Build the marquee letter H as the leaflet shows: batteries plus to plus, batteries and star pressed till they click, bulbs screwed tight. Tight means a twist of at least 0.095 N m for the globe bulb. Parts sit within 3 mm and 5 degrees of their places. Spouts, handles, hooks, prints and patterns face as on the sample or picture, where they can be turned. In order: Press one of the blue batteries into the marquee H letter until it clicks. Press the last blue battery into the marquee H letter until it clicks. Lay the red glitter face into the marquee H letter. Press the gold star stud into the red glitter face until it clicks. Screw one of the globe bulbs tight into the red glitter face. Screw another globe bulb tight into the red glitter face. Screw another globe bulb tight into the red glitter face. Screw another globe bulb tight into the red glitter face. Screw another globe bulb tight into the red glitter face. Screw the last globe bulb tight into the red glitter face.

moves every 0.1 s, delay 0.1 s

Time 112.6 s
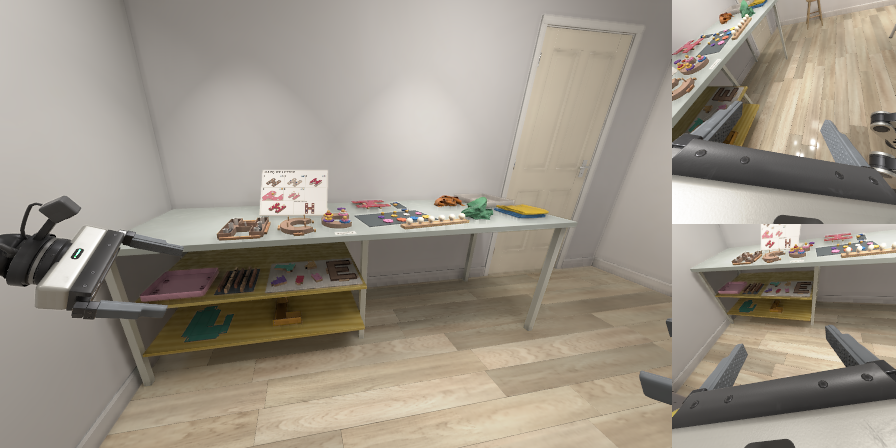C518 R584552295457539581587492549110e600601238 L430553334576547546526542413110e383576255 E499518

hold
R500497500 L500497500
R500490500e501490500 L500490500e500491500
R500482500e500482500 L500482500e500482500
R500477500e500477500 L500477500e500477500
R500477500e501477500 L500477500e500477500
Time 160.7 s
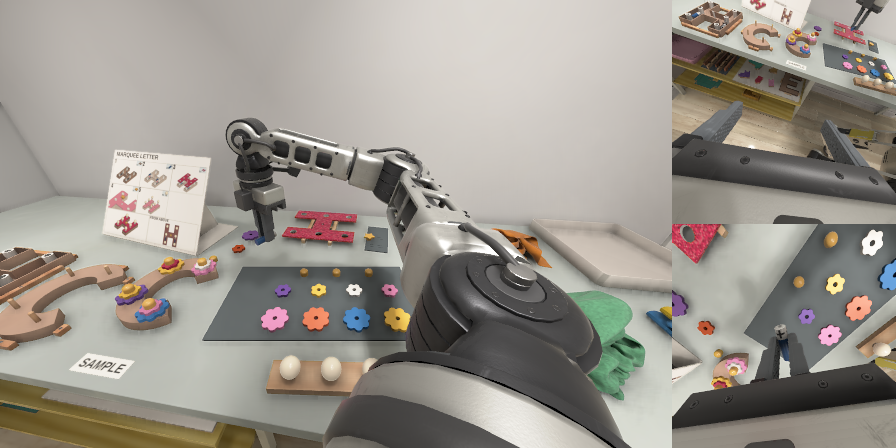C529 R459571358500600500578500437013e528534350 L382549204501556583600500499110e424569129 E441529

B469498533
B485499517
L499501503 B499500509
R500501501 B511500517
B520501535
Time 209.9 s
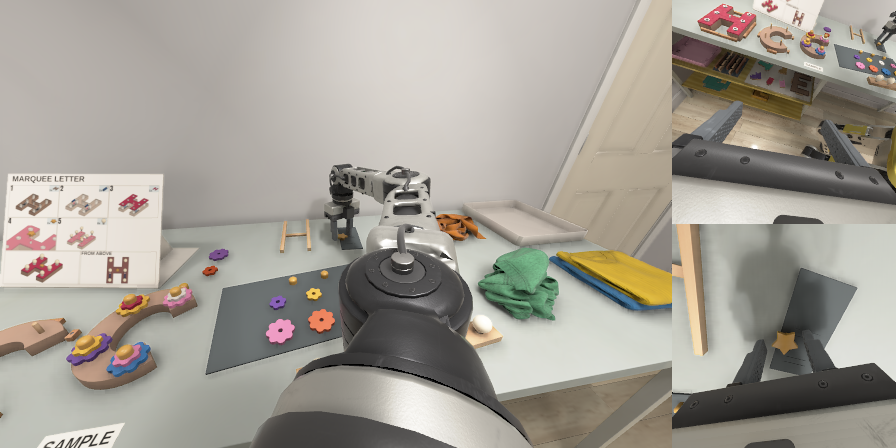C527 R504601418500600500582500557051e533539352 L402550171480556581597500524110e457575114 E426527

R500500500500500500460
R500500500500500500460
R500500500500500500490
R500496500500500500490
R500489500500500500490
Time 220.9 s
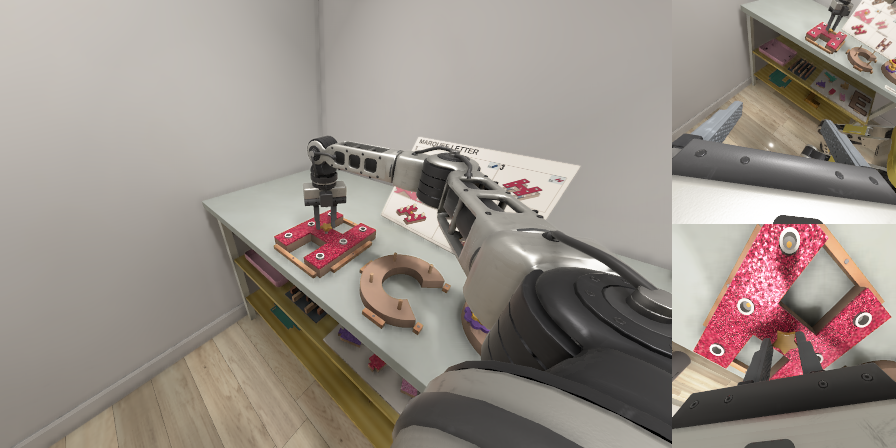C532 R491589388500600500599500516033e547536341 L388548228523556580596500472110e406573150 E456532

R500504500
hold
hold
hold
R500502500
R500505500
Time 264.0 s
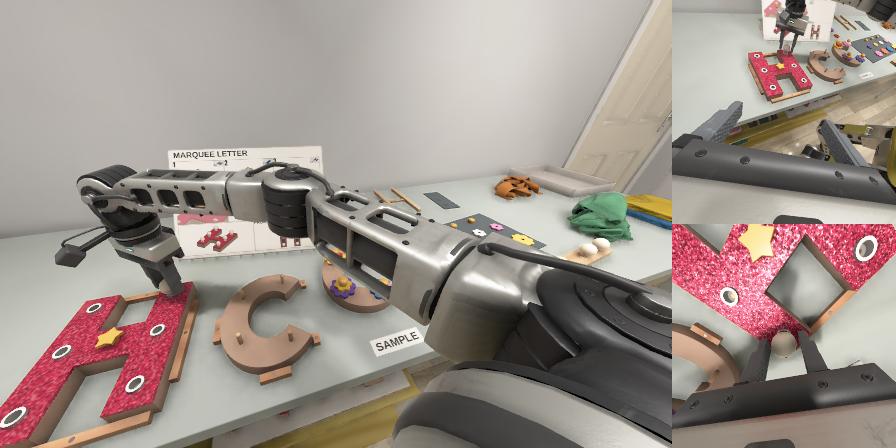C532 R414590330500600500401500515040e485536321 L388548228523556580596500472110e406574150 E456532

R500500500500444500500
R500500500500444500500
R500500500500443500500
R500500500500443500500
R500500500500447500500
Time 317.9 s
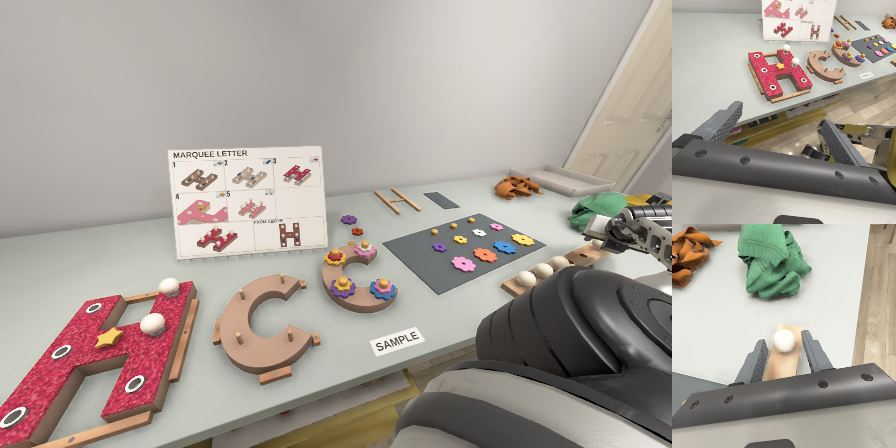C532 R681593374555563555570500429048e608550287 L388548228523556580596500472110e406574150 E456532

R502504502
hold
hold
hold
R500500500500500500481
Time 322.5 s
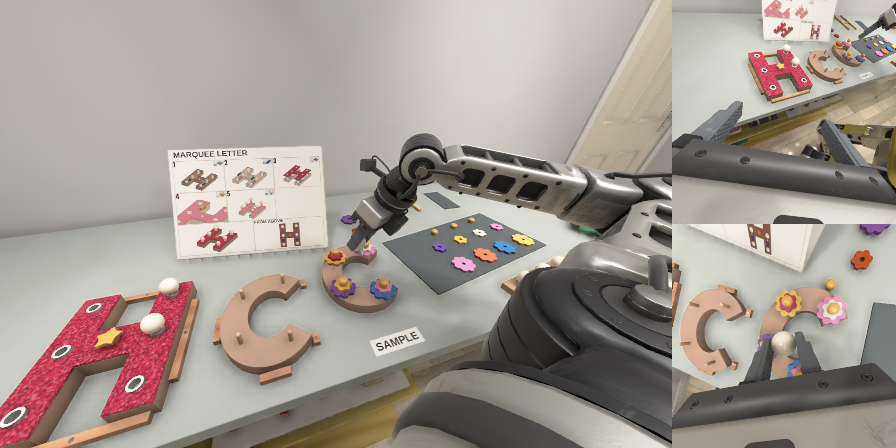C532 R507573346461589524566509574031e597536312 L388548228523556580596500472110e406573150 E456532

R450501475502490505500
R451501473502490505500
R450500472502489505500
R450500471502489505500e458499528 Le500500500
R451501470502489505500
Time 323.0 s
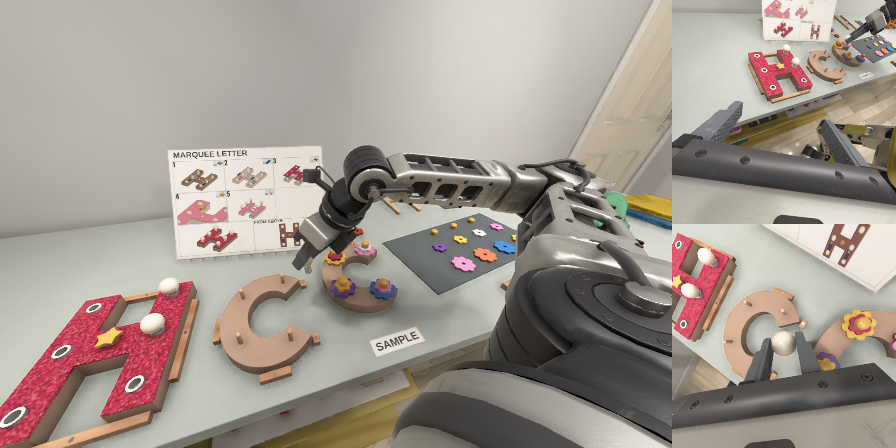C532 R478574330449584517548512587031e574536332 L388548228523556580596500472110e406573150 E456532

R452501470502489505500
R453502470502488505500
R453501469503488506500
R454501467504487507500e452504510
R455502465504487508500e453505506
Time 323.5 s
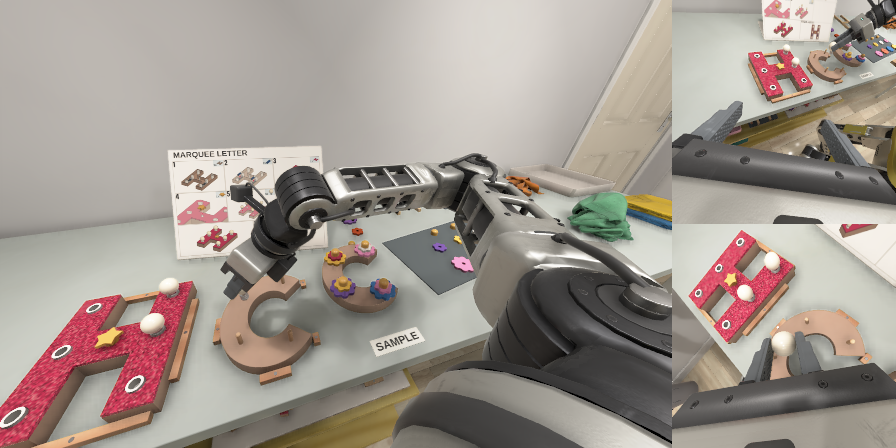C532 R454574315440579509529511595031e553538340 L388548228523556580596500472110e406573150 E456532

R456502464505486509500e455508503
R457503464506486509500e455509500
R461502467506487509500
R468501471504489508500
R476501478503491506500
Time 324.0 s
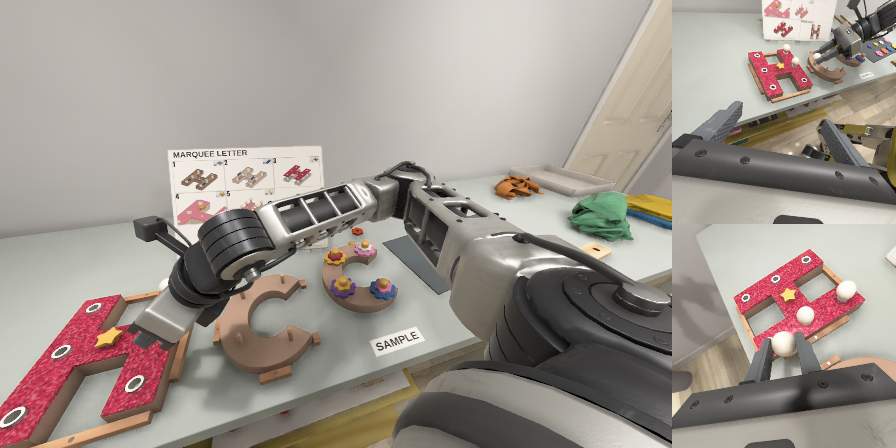C532 R430575295426568499501504600031e525542341 L388548228523556580596500472110e406573150 E456532

R483501485502493504500
R489500490502495503500
R494500493
R496501496500499501500
R497501498500499501500
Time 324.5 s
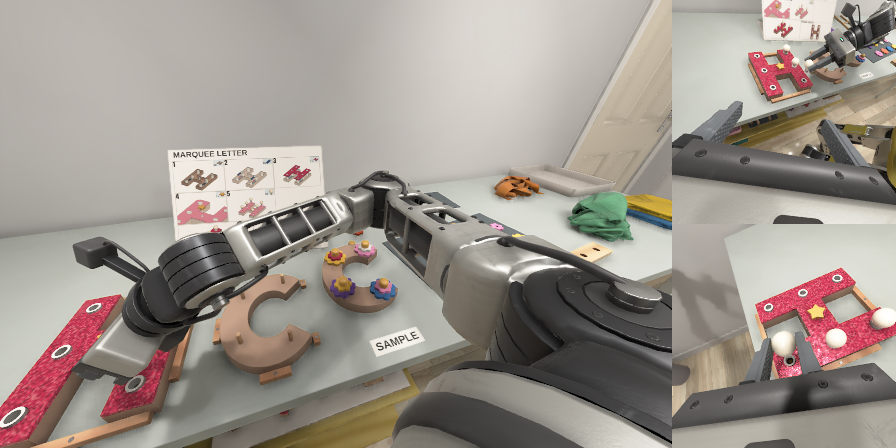C532 R423576288423563494492500600031e519545339 L388548228523556580596500472110e406573150 E456532

hold
hold
hold
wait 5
R502504500
R503509500
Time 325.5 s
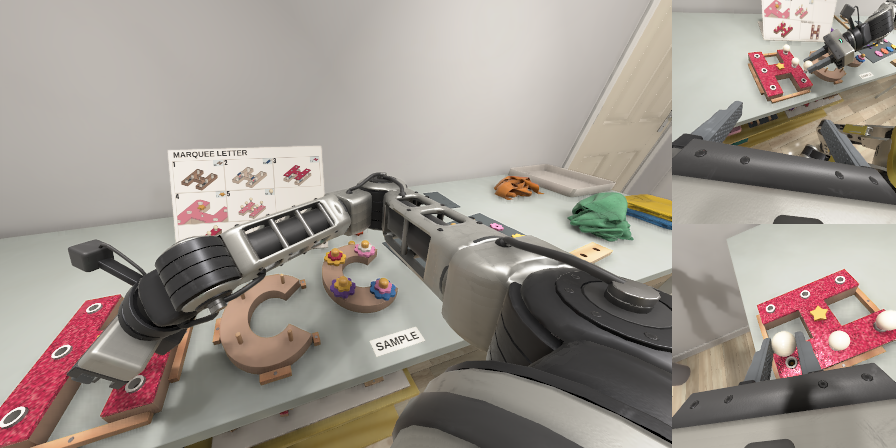C532 R422576288423563493491500600031e519545339 L388548228523556580596500472110e406573150 E456532

R505515500
R506518501e506507500
R505515500
R503509500
R502505500
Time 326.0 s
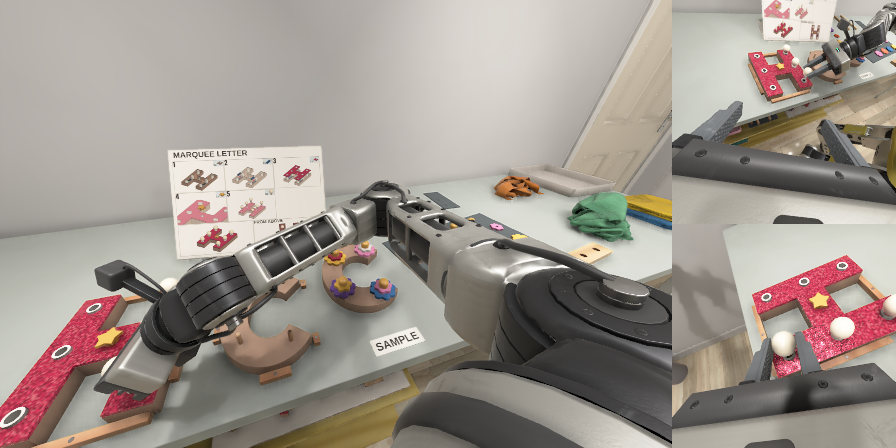C532 R425584288423563493491500600031e522549339 L388548228523556580596500472110e406573150 E456532

R501503500
R500503500
R500504500
R500506500
R500507500
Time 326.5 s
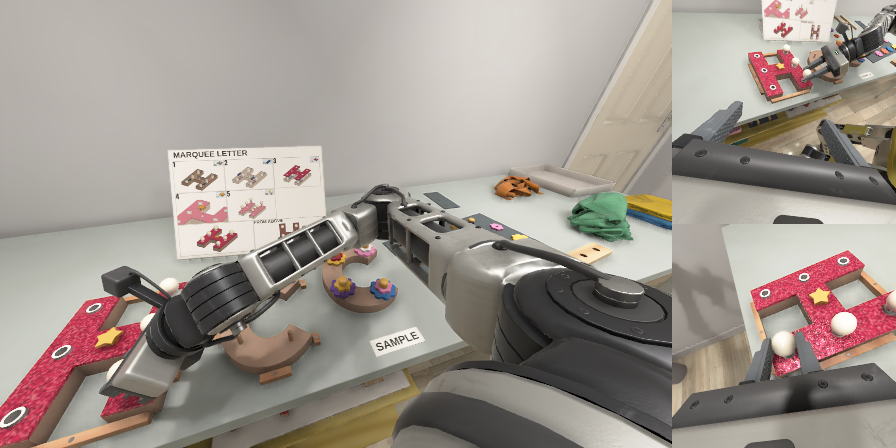C532 R425586288423563493491500600031e522551339 L388548228523556580596500472110e406573150 E456532

R500505500
R500502500500500500497
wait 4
R500502500500500500512
hold
hold
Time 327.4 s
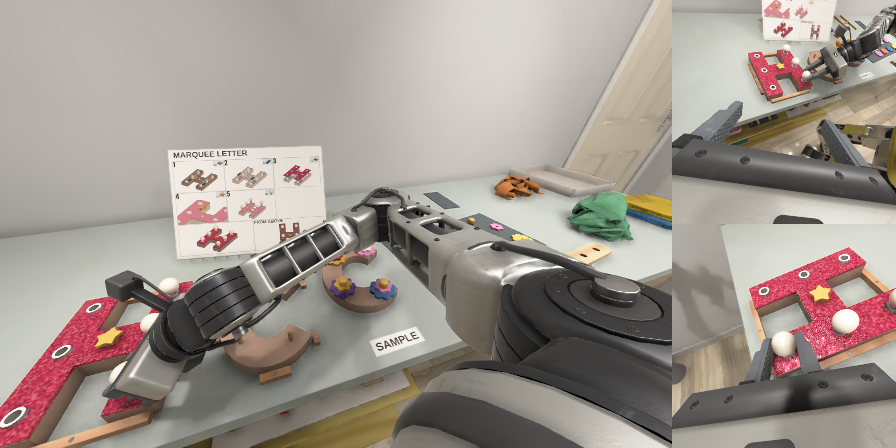C532 R425587288422563493491500600043e522552339 L388548228523556580596500472110e406573150 E456532

hold
R500499500500499498500
R500499500501497494500
R500500500502495490500
R501500500503493486500
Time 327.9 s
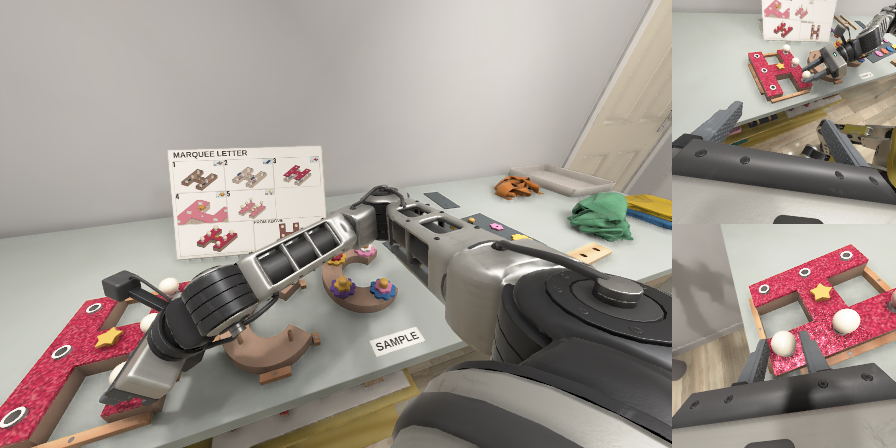C532 R425587288426567492488499599043e520548339 L388548228523556580596500472110e406573150 E456532

R501500500504492484500
R501499500504492483500
R502500499504492482500
R502500499504492482500
R501500499504491483500
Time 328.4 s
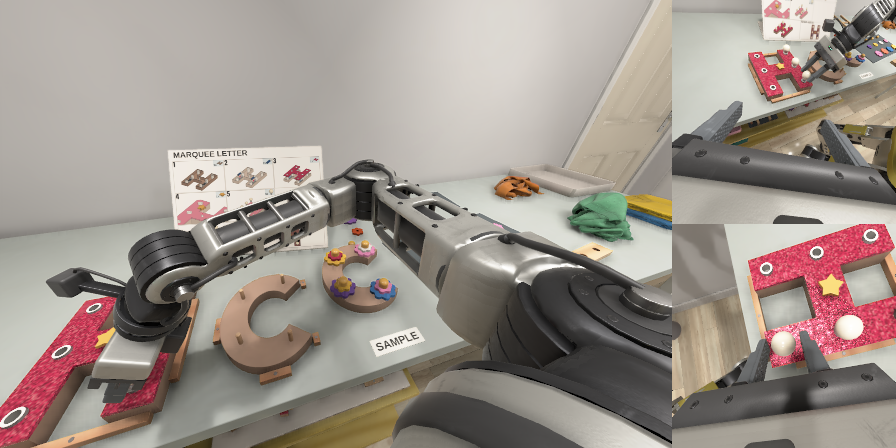C532 R425587288451587488474498596043e509536337 L388548228523556580596500472110e406573150 E456532

R501500500505491483500
R501500500506492484500
R502501500507492484500
R501501500507492484500
R500501501507492485500
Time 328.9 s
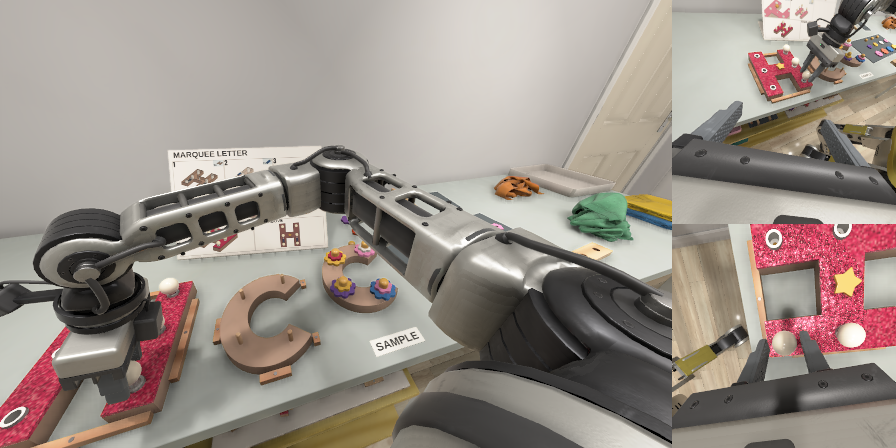C532 R426588288478597492460499591043e499532331 L388548228523556580596500472110e406573150 E456532

R500500501506493487500
R501500500504496491500
R501500500502498495500
R500500500501499498500
R500500501501499499500
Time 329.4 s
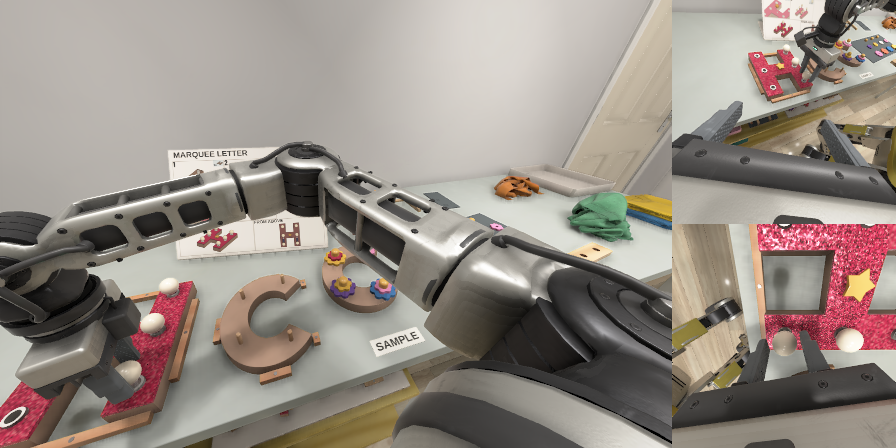C532 R426588288499600499450500587043e489529324 L388548228523556580596500472110e406573150 E456532

hold
hold
hold
R500500499500500500486
hold
R500500500
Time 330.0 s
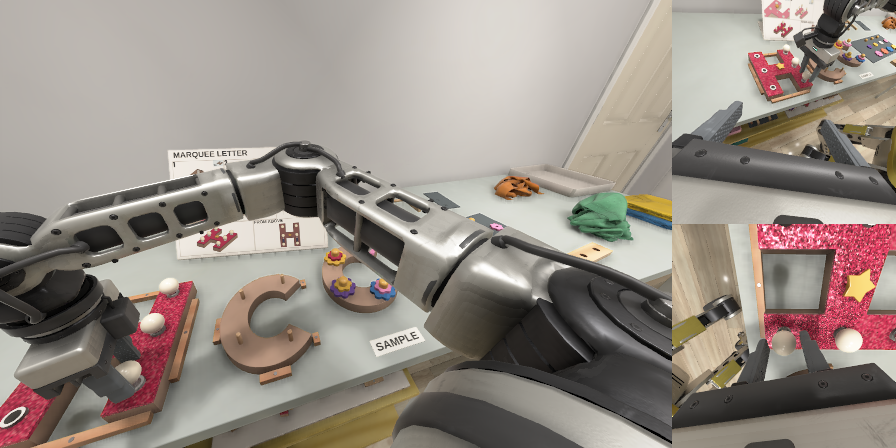C532 R426588288500600500450500586034e489529324 L388548228523556580596500472110e406573150 E456532

hold
R500500500500512500500
R500500500500533500497
R500500500500548500500
R499500500501554500500e501492499
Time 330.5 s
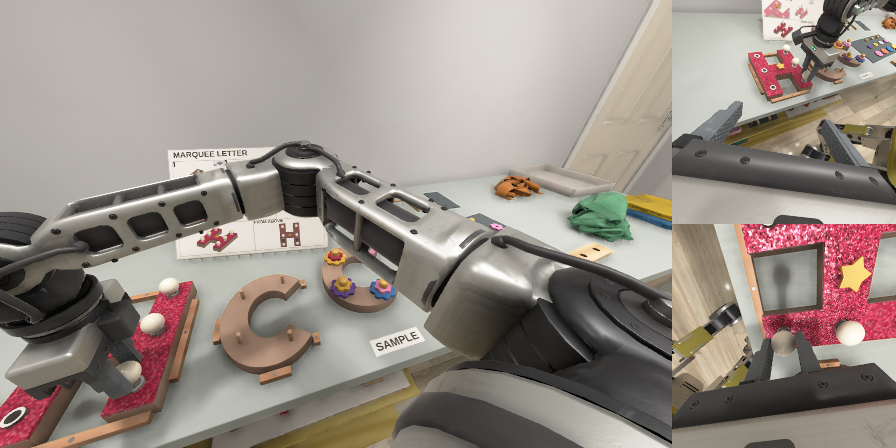C532 R426588288500600500478500598031e489528324 L388548228523556580596500472110e406573150 E456532

R499500500501555500500
R500500500500554500500
R500500500500554500500
R500500500501554500500
R499500500501554500500
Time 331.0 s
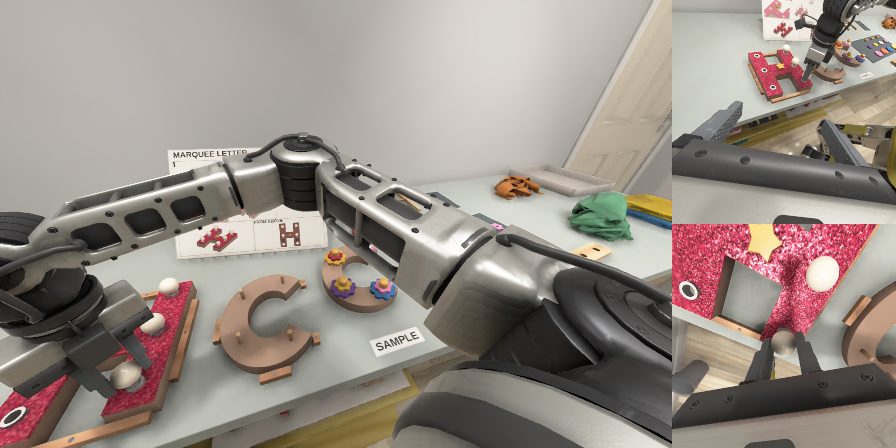C532 R426588288500600500570500571031e489525323 L388548228523556580596500472110e406573150 E456532

R500500501500554500500
R500500501500555500500
R500500501501555500500
R500500500501542500500
R500500500500521500500
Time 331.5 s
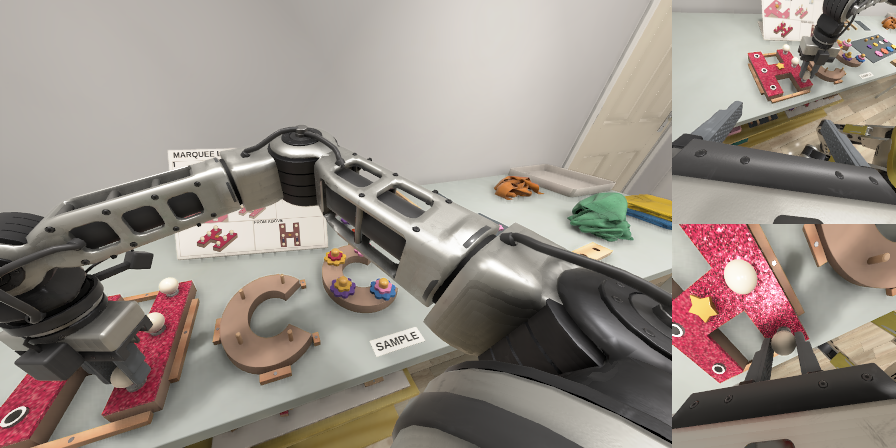C532 R426588288500600500599500489031e489524323 L388548228523556580596500472110e406573150 E456532

hold
hold
R500500500500500500510
hold
hold
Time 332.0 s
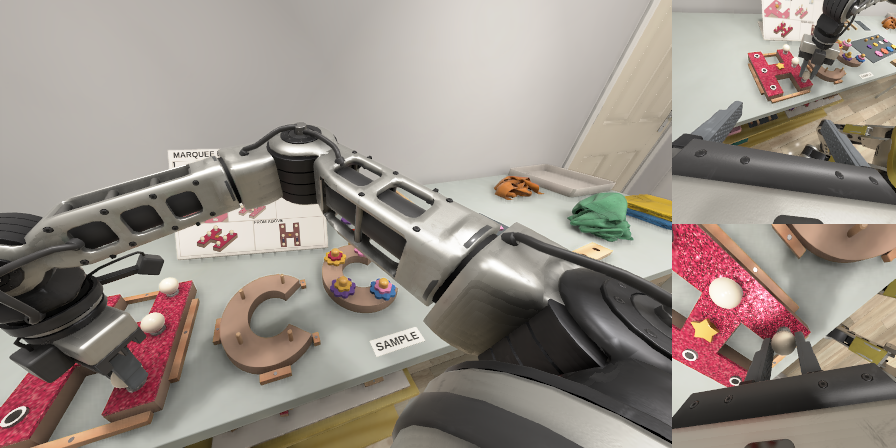C532 R426588288500600500596500471041e489523323 L388548228523556580596500472110e406573150 E456532

hold
R500500500500496500500
R500500500500477500500
R500500500500456500500
R500500500500446500500
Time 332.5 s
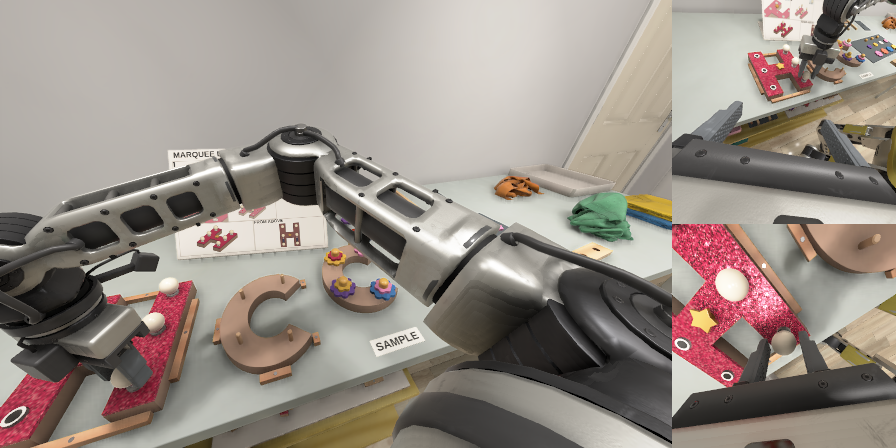C532 R426588288500600500600500503041e489524323 L388548228523556580596500472110e406573150 E456532

R500500500500444500500
R500500500500443500500
R500500500500443500500
R500500500500444500500
R500500500500444500500
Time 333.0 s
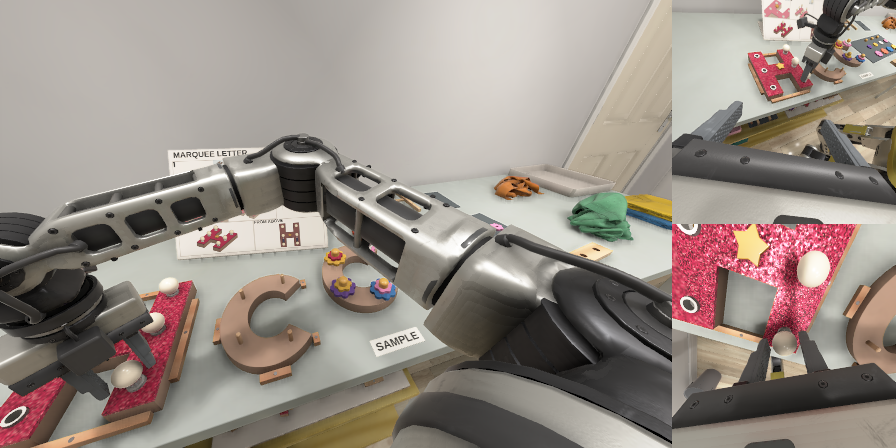C532 R426588288500600500548500588041e489527323 L388548228523556580596500472110e406573150 E456532

R500500500500444500500
R500500500500444500500
R500500500500444500500
R500500500500443500500
R500500500500443500500
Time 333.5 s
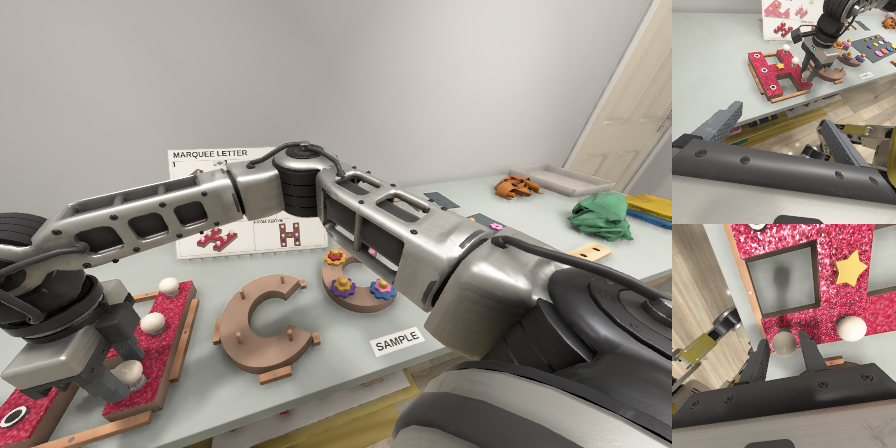C532 R426588288500600500450500586041e489529324 L388548228523556580596500472110e406573150 E456532

R500500500500444500500e500500500
R500500500500444500500
R500500500500444500500
R500500500500444499500
R500500500500444499500
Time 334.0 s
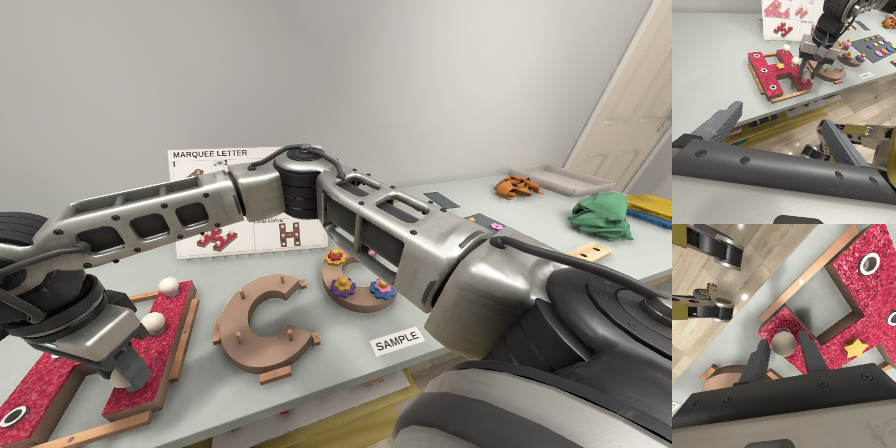C532 R426588288500600500400500501041e489530324 L388548228523556580596500472110e406573150 E456532

R500500499500443500500
R500500500500443500500
R500500500500444500500
R500500500500444500500
R500500500500444500500
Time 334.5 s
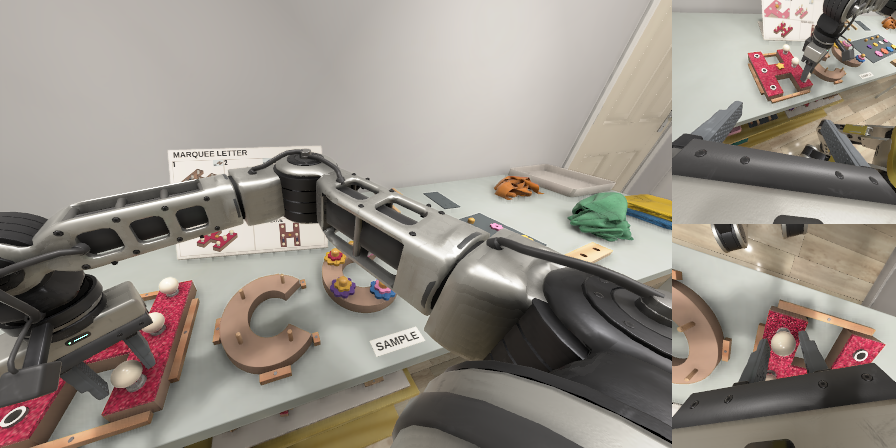C532 R426588288500600500448500415041e489532324 L388548228523556580596500472110e406573150 E456532

R500500500500444500500
R500500500500444499500
R500500500500447499500
R500500500500466500500
hold
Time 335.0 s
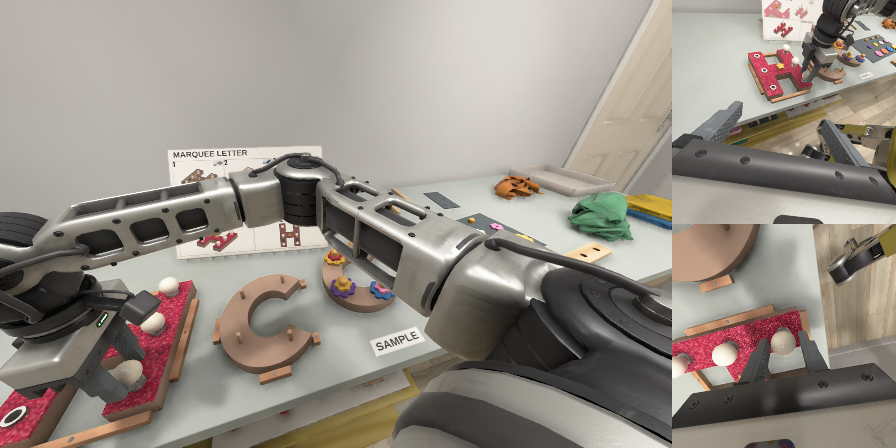C532 R426588288500600500535500406041e489533324 L388548228523556580596500472110e406573150 E456532

R500500500500498500500
R500500500500500500488
hold
hold
hold
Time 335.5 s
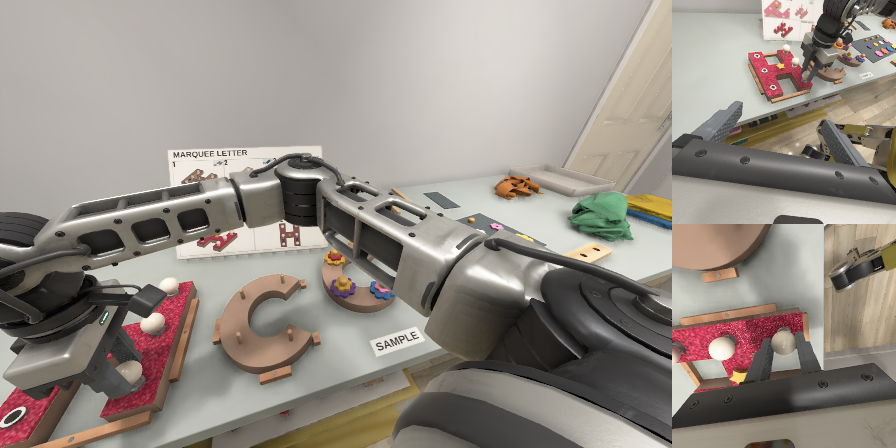C532 R426588288500600500537500407031e489533324 L388548228523556580596500472110e406573150 E456532

R500500500500504500500
R500500500500523500500
R500501500500544500500
R500501500500554500500e499495499
R500501500500556500500
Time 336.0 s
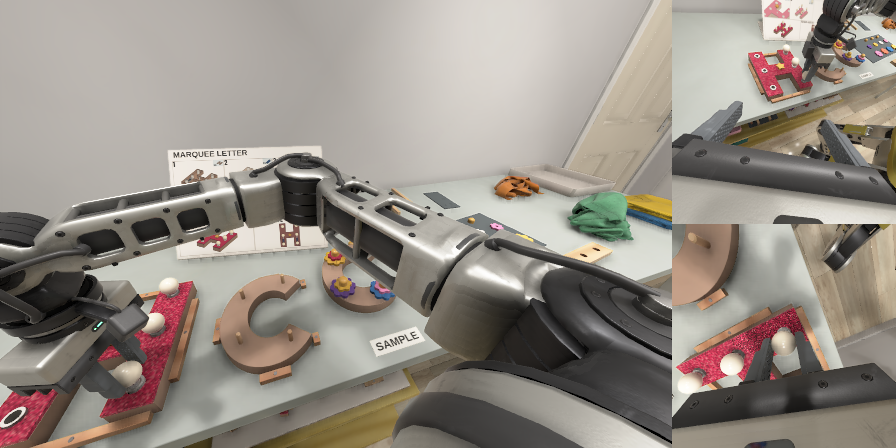C532 R426588288500600500485500401031e489532324 L388548228523556580596500472110e406573150 E456532

R500501500500556500500
R500501500500556500500
R500501500500557500500
R500501500500557500500
R500501500501556500500
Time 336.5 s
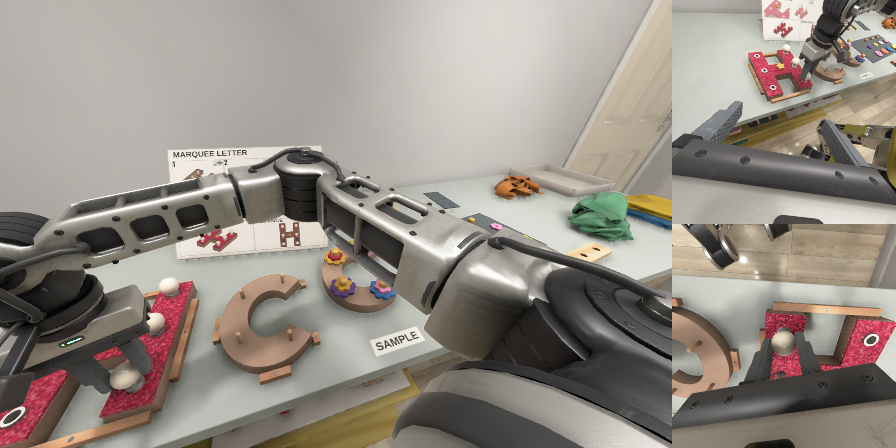C532 R426588288500600500407500463031e489531324 L388548228523556580596500472110e406573150 E456532

R500501500501556500500
R500501500500556500500
R500501500500557500500
R500501500500557500500
R499501500500556500500
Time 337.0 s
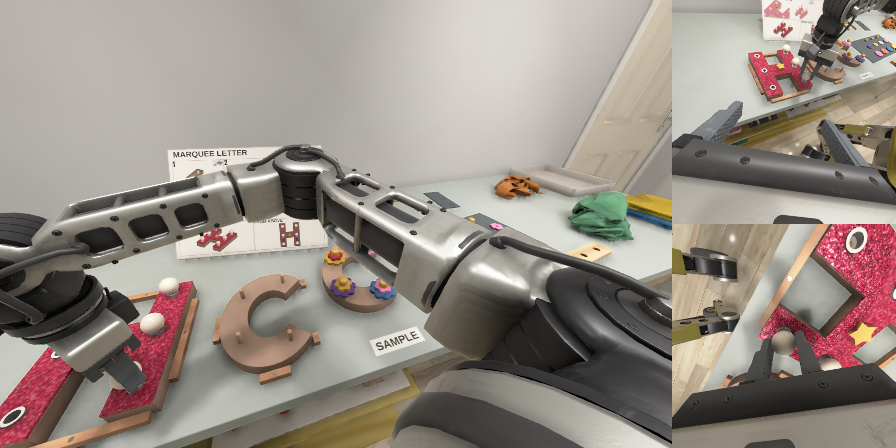C532 R426588288500600500421500561031e489530324 L388548228523556580596500472110e406573150 E456532

R499501500500556500500
R500501500500557500500
R500501500500557500500e500492499
R500501500501556500500
R500501500501556500500
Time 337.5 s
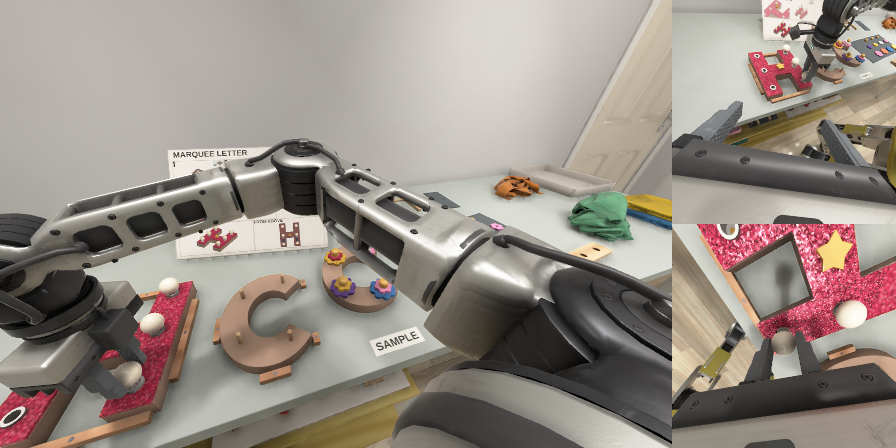C532 R426588288500600500501500600031e489528324 L387548228523556580596500472110e406573150 E456532

R500501500500556500500
R500501501500556500500
R500501501501557500500
R500501501501557500500
R500500500500556500500
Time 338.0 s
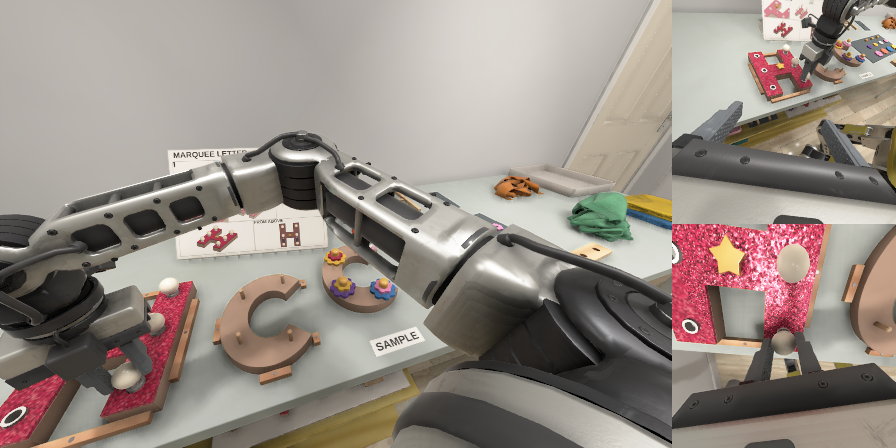C532 R426588288500600500587500550031e489525323 L388548228523556580596500472110e406573150 E456532

R500500500500556500500
R500500500500553500500
R500500500500534500500
hold
hold
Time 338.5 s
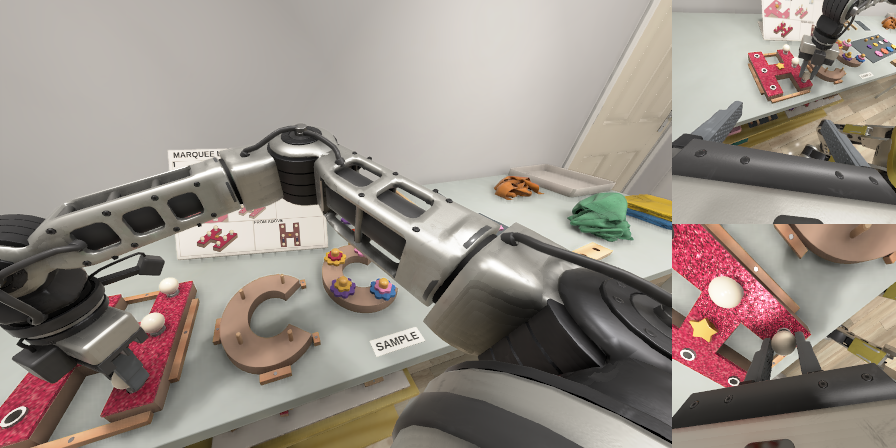C532 R426589288500600500596500471031e489523323 L388548228523556580596500472110e406573150 E456532

hold
R500500500500500500509
hold
hold
hold
R500500500500487500500
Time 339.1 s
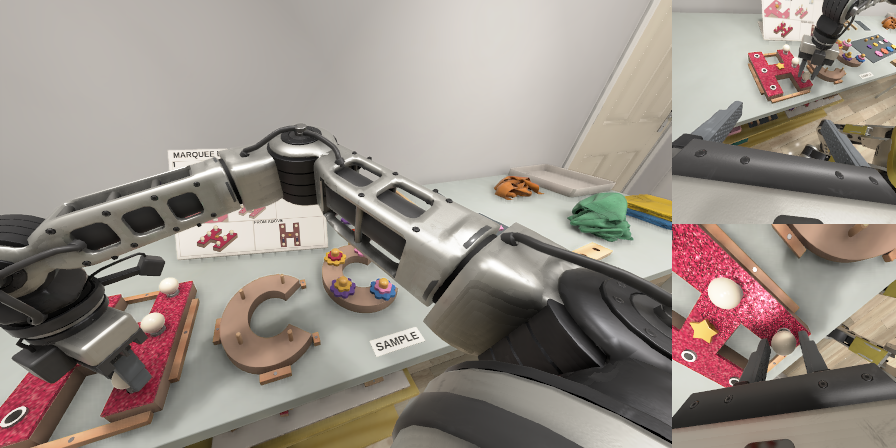C532 R426589288500600500596500471040e489523323 L388548228523556580596500472110e406573150 E456532

R500500500500466500500
R500500500500450500500
R500500500500444500500
R500500500500444500500
R500501500500444500500
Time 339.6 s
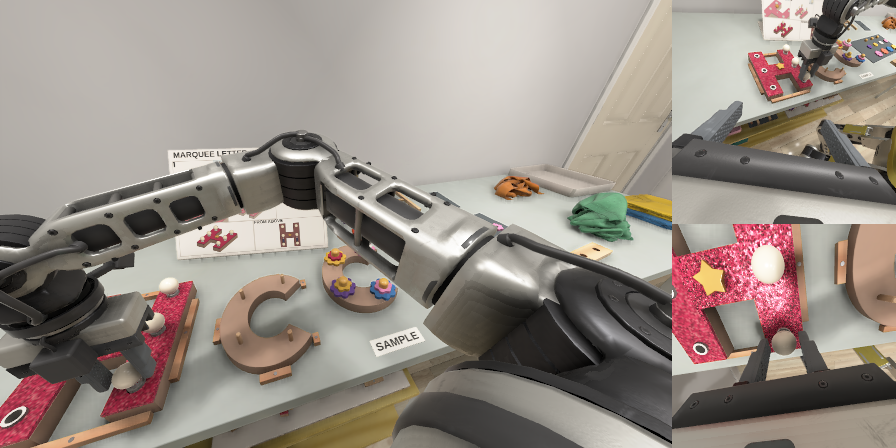C532 R426589288500600500590500543040e489525323 L388548228523556580596500472110e406573150 E456532

R500500500500444500500
R500500500500443500500
R500500500500443500500
R500500500500444500500
R500500500500444500500
